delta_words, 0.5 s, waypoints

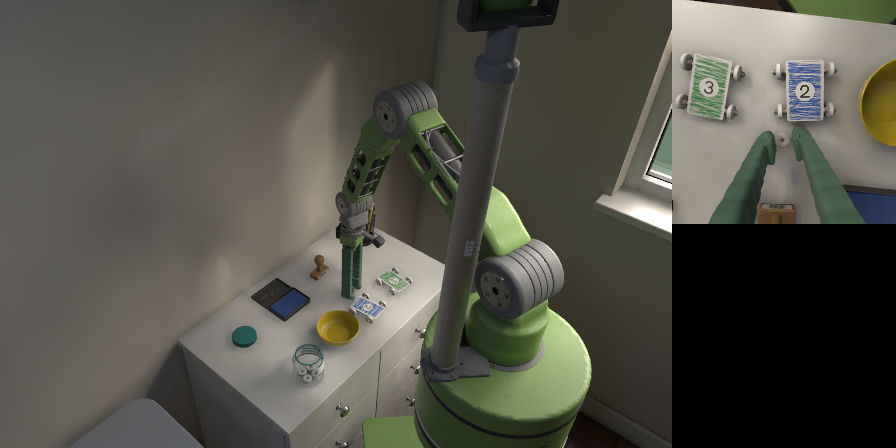R 54 1273 1284, 0 100 0, -46 0 -89, 26. Camera 1299, 0 63 78, 100 -1 0

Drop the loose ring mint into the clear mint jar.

R down 7 away 1 tipaway 0 close 7
